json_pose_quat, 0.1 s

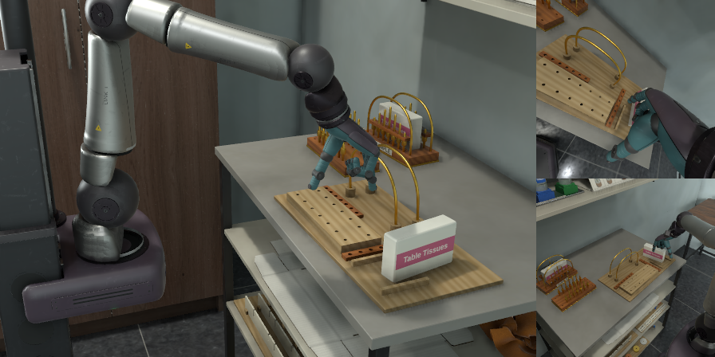R 454 -201 153, -17 1 -99, 99 -1 -17, 72, tips 15 -12 123, 16 106 124, 6 44 74, -10 40 66, -21 39 59. Base. Camera -50 -1226 668, 30 86 -41, 94 -33 0
{"arm": {"position": [0.454, -0.201, 0.153], "rotation": [0.061, -0.709, -0.701, 0.058], "gripper": 0.072, "thumb": [0.015, -0.012, 0.123], "index": [0.016, 0.106, 0.124], "middle": [0.006, 0.044, 0.074], "ring": [-0.010, 0.040, 0.066], "little": [-0.021, 0.039, 0.059]}, "base": [0.000, 0.000, 0.000]}

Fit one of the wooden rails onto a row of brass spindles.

{"arm": {"position": [0.447, -0.215, 0.086], "rotation": [0.063, -0.705, -0.703, 0.062], "index": [0.016, 0.105, 0.124], "middle": [0.007, 0.044, 0.074], "little": [-0.022, 0.040, 0.059]}}
